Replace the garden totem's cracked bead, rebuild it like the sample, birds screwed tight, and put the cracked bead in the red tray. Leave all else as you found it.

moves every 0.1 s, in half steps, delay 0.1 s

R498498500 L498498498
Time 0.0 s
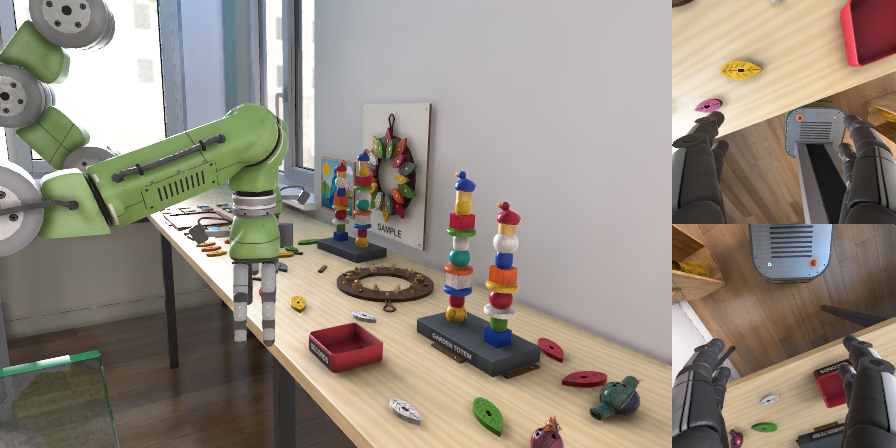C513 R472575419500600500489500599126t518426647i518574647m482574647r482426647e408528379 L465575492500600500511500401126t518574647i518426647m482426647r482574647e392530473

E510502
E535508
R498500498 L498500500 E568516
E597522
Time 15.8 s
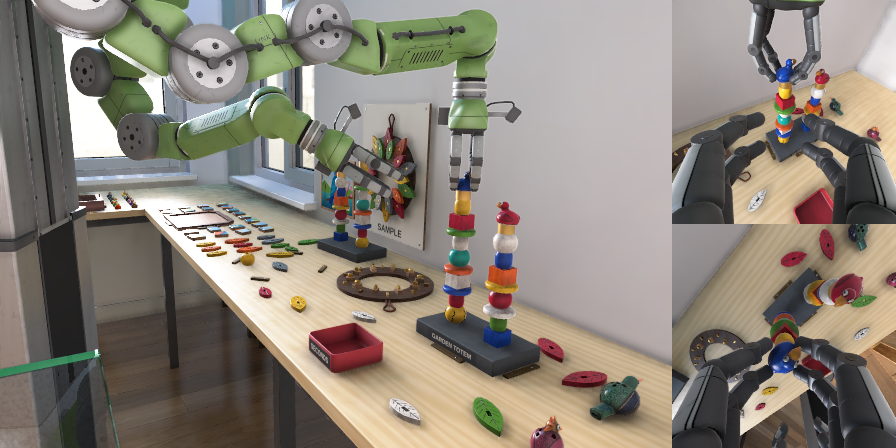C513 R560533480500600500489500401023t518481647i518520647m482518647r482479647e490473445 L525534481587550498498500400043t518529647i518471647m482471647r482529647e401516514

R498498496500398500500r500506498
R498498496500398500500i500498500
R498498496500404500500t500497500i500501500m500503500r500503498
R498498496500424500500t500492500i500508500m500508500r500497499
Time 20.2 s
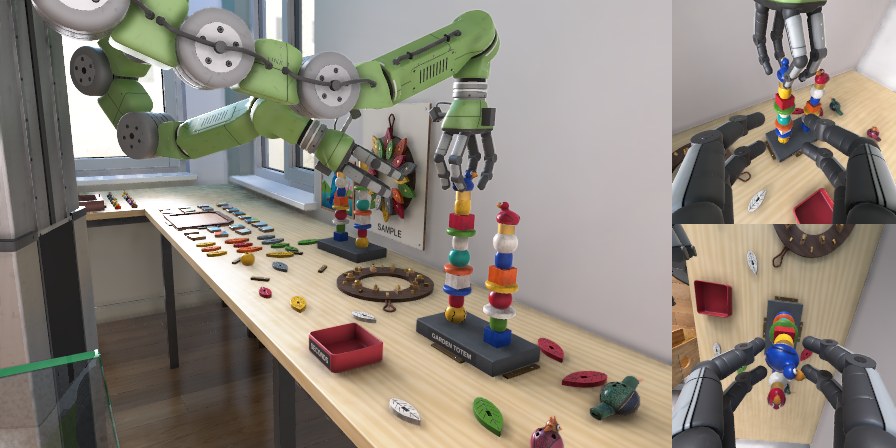C513 R560534480500600500590500545040t518472647i518529647m482528647r482472646e493493447 L525534481587550498498500400043t518529647i518471647m482471647r482529647e401515514

R497498498501604498500t500509500i500491500m500491500r500508501
R497498498500598500500t500513500i500487500m500487500r500512500
R497498498500560500500t500508500i500492500m500494500r500512500
R497498498500520500500t500506499i500494499m500494499r500502499
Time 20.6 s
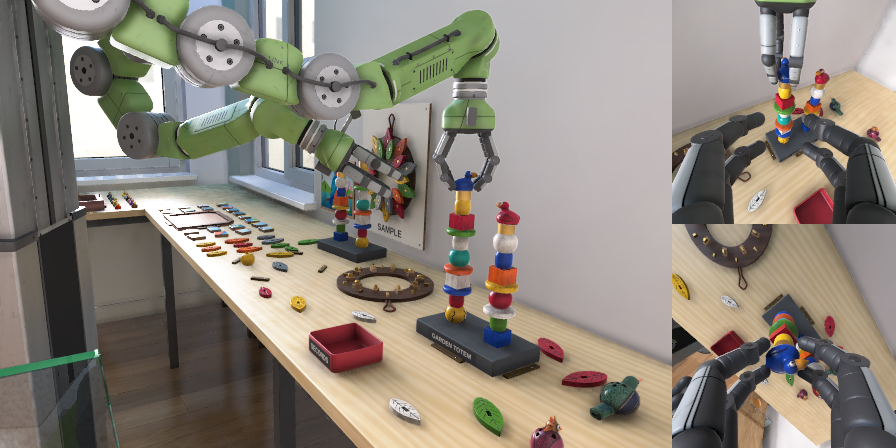C513 R560533480500600500598500479025t518480647i518521647m482520647r482478647e493493447 L525534481587550498498500400043t518529647i518471647m482471647r482529647e401515514

R497498498i500495498m500495498r500506498
R497498498501500498500t500508496i500488495m500488495r500512495
Rt500509496i500485494m500487495r500515494
Rm500489496
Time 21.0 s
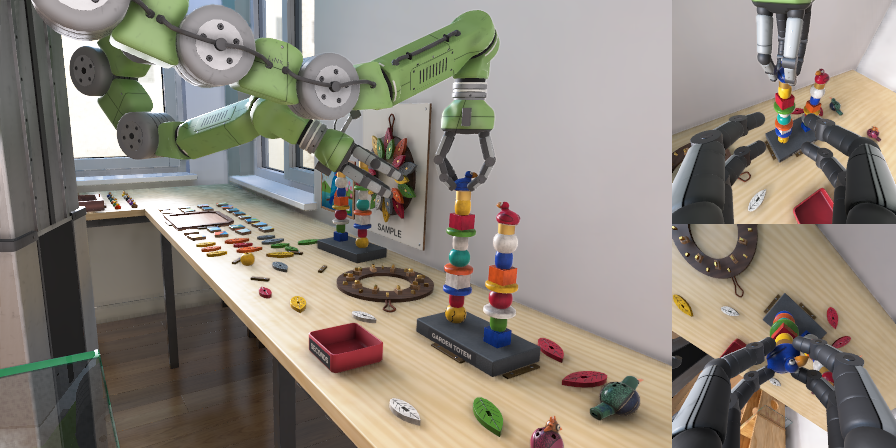C513 R560534480500600500595500470016t518484646i518517647m482514646r482481647e493494447 L525534481587550498498500400043t518529647i518471647m482471647r482529647e401515514

R498496499500492500500t500509497i500484494m500487495r500516494
R498496499500456500500t500511496i500482493m500486494r500518493
R497496498500418500500t500511495i500482492m500485493r500520492
R497496498500402500500
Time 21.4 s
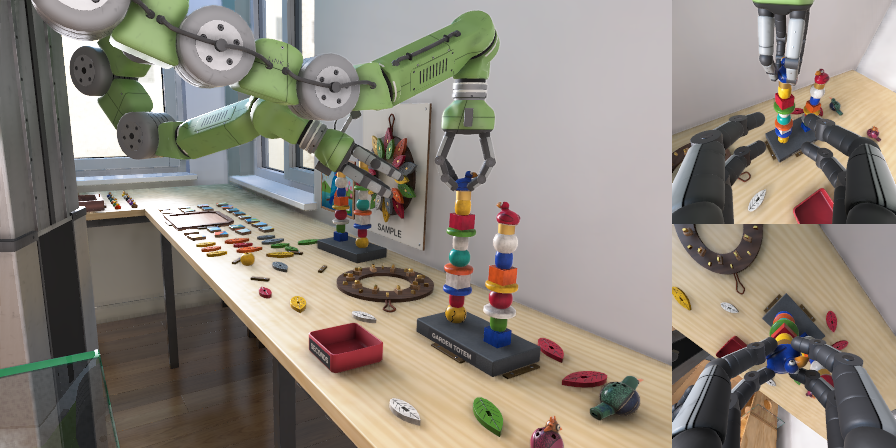C513 R560534480500600500600500492013t519486646i518516646m482513645r482482646e493494447 L525534481587550498498500400043t518529647i518471647m482471647r482529647e401515514

R497496498500398500500
R497496498500398500500i500482492m500486494
R496496499500398500500
R496496499500398500500
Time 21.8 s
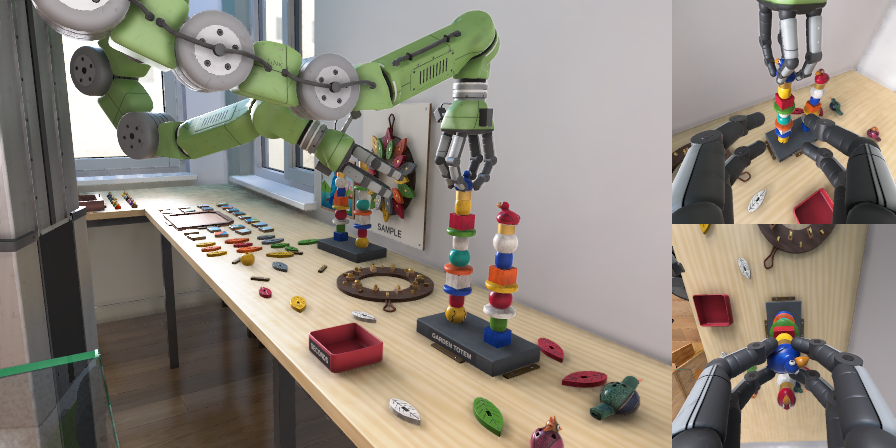C513 R560534480500600500577500564013t519487645i518516646m482513645r482482646e493493447 L525534481587550498498500400043t518529647i518471647m482471647r482529647e401515514

R496496499500398500500
R496496499500398500500
R496496499500398500500
R496496499500398500500
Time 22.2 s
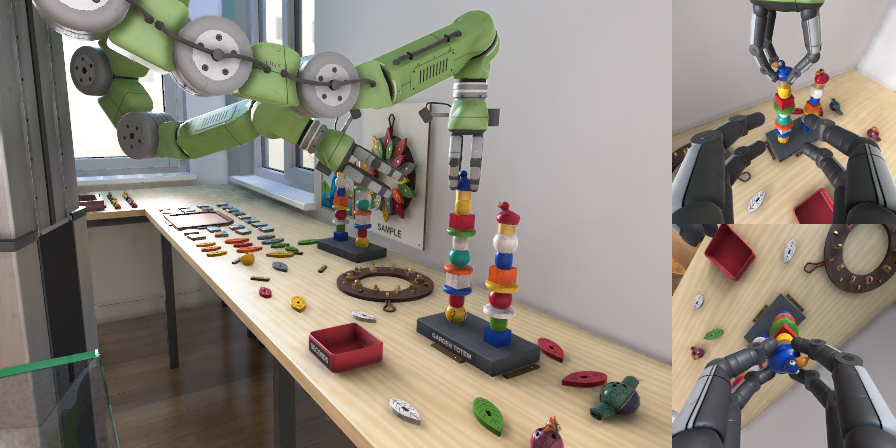C513 R560534480500600500519500598013t519487645i518516646m482512645r482482646e493492447 L525534481587550498498500400043t518529647i518471647m482471647r482529647e401515514

R496496499500396500500
R496496499500398500500e502496501 Le502500501
R494496498500398500500
R494496498500398500500
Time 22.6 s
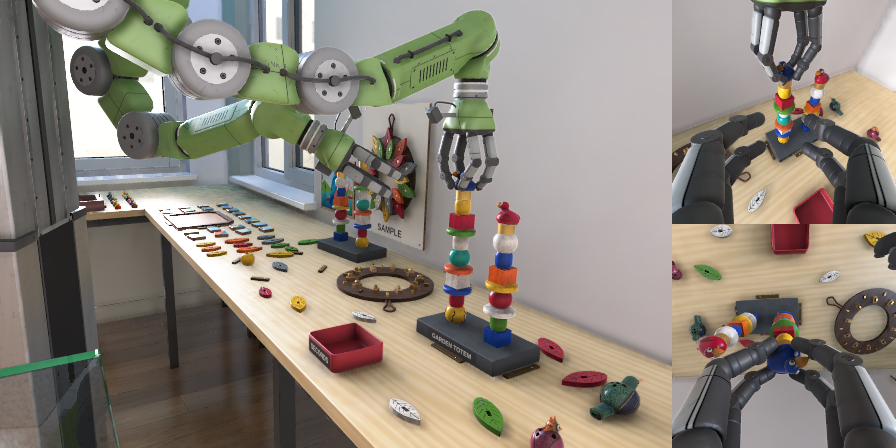C513 R560534480500600500437500578013t519486645i518516646m482512645r482482646e493492447 L525534481587550498498500400043t518529647i518471647m482471647r482529647e401515514

R496496499500398500500
R496496499500398500500
R495496497498398499500
R497496498498398499500
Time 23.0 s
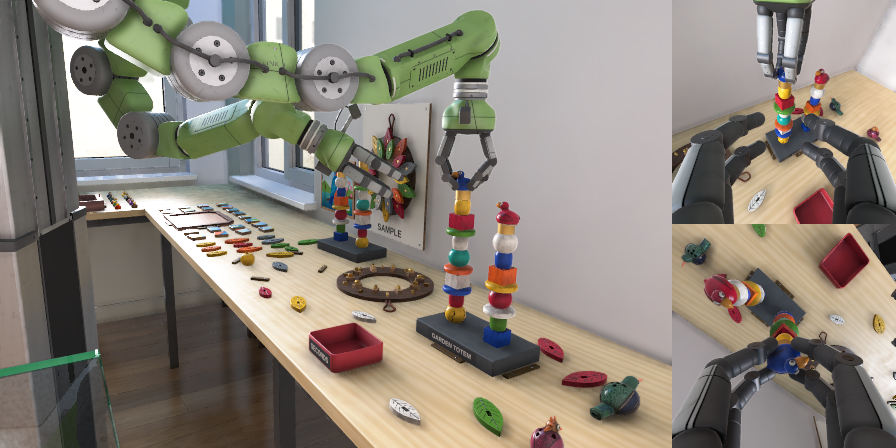C513 R560534480500600500401500511013t519486645i518516646m482512645r482482646e492489447 L525534481587550498498500400043t518529647i518471647m482471647r482529647e401515514

R497496498500398500500
R497496498500396500500
R497496498500398500500
R497496498500398500500
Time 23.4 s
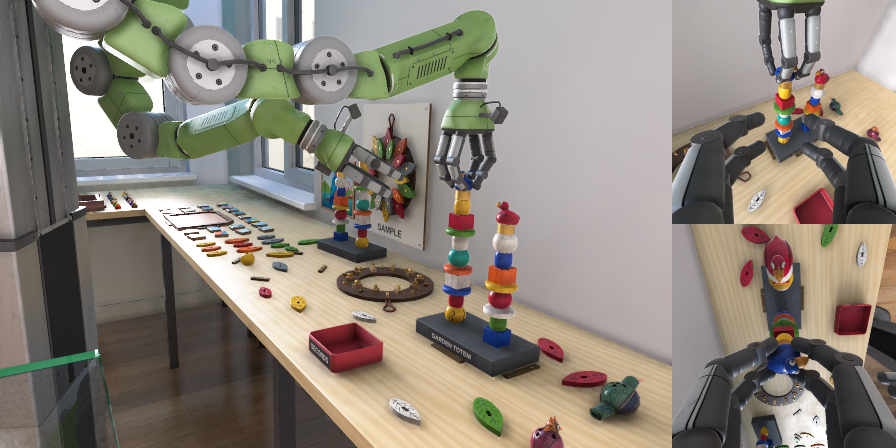C513 R560534480500600500422500438013t519487645i518516646m482512645r482482646e492486446 L525534481587550498498500400043t518529647i518471647m482471647r482529647e401515514

R498496496500398500500
R498496496501398498500
R498496496501398498500
R498496496500398500500
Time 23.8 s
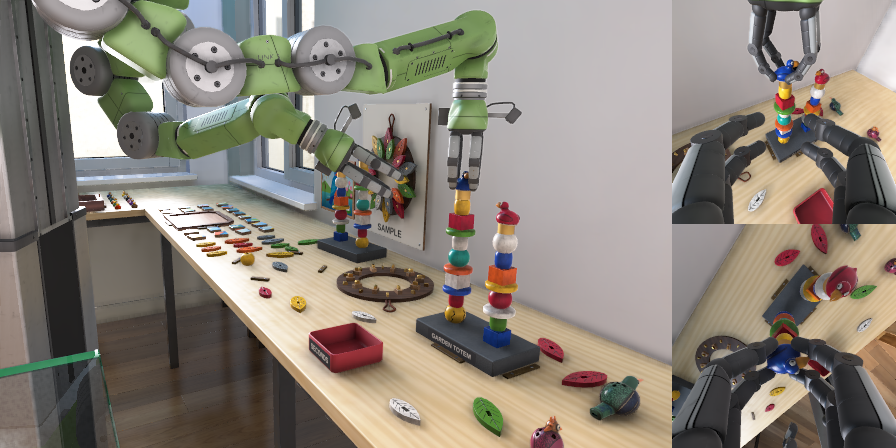C513 R559534480500600500478500402013t519487645i518516646m482512645r482482646e491484446 L525534481587550498498500400043t518529647i518471647m482471647r482529647e401515514

R498496496500398500500
R499496497500398500500e498488499
R499496497500402500500t499507497i501486494m501489495r501515494e500496500
R499496497501424498500t500502499i500495498m500496498r500505498
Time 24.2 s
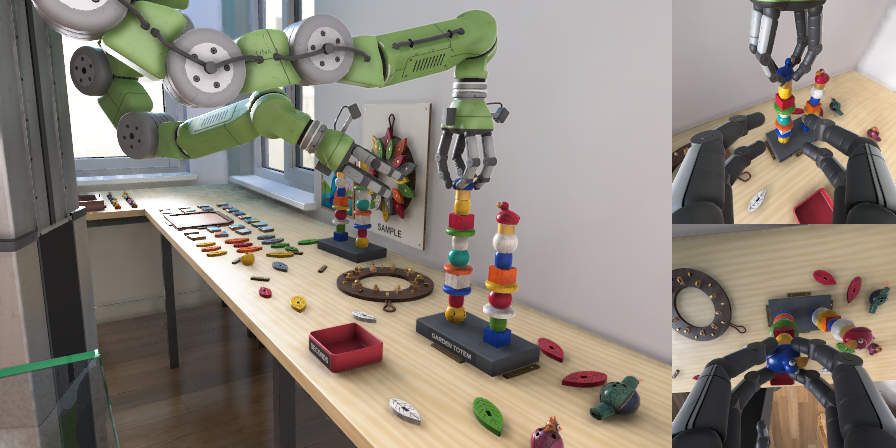C513 R559534480500600500561500421013t519487645i518516646m482512645r482482646e491480446 L525534481587550498498500400043t518529647i518471647m482471647r482529647e401515514

R497496498501450498500t500499500i500501500m500501500r500499500
R497496498500474500500t500499500i500501500
Rt500499500i500501500m500502500r500499500
Rt500498500i500502500m500503500r500499500
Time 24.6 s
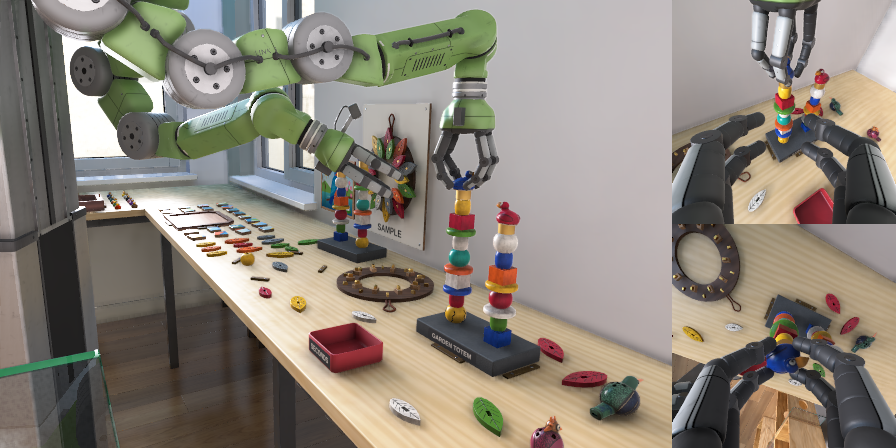C513 R560533480500600500583500445017t519484646i518518646m482514645r482480646e490479446 L525534481587550498498500400043t518529647i518471647m482471647r482529647e401515514

Rt500494500i500506500m500508500r500495500
Rt499487501i500511500m500515501r500490500
Ri500509500m500512501
Rt500494500i500505500m500507501r500496500
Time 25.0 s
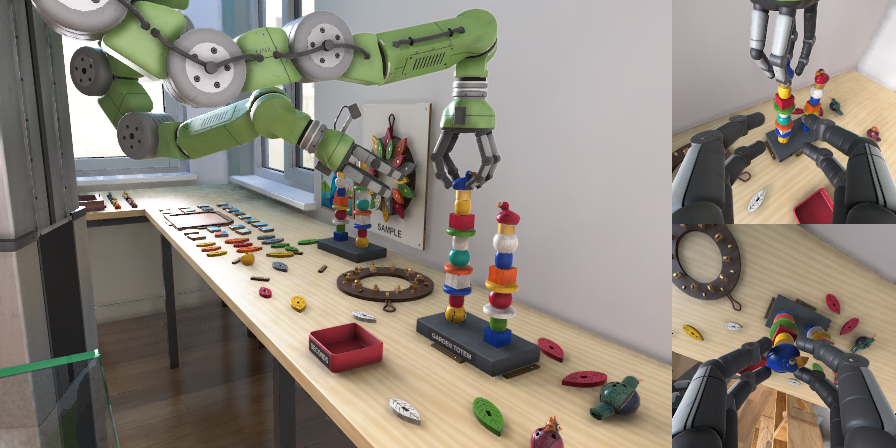C513 R560533480500600500583500444029t519478646i518523646m482521645r482475647e490479446 L525534481587550498498500400043t518529647i518471647m482471647r482529647e401515514

R498498499500502500500t500499500
R498498499500536500500r500502500
R497498498500580500500
R495500497500602500500r500501500
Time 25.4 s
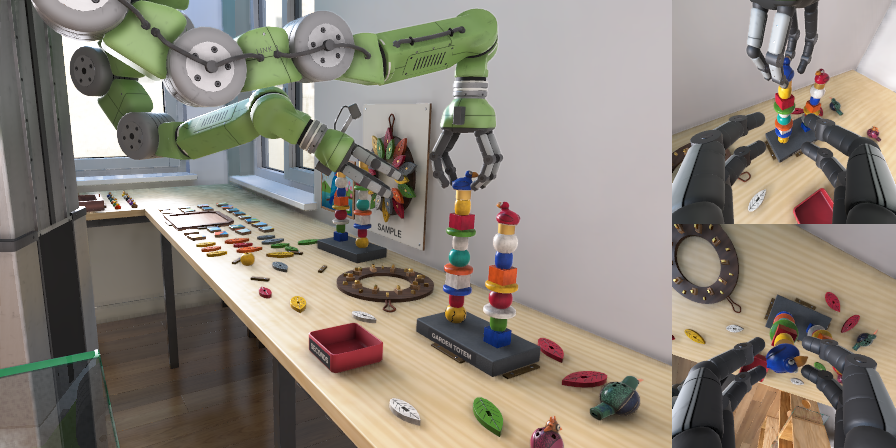C513 R560533480500600500570500429040t519472646i518528646m482528646r482471647e491481446 L525534481587550498498500400043t518529647i518471647m482471647r482529647e401515514

R497500498500606500500
R497500498500606500500
R497498498500606500500
R497498498500606500500
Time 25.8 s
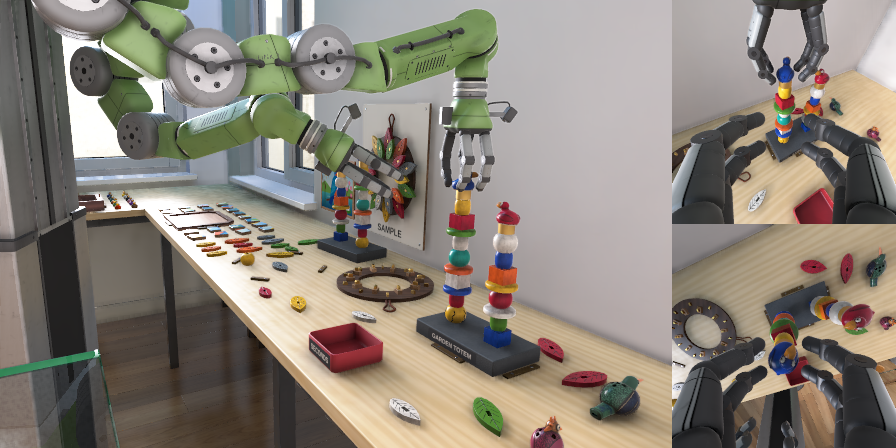C513 R560533480500600500497500400040t519472646i518528646m482528646r482472647e491485446 L525534481587550498498500400043t518529647i518471647m482471647r482529647e401515514

R498498499500606500500
R498498499500606500500
R497498498500606500500
R497498498500606500500
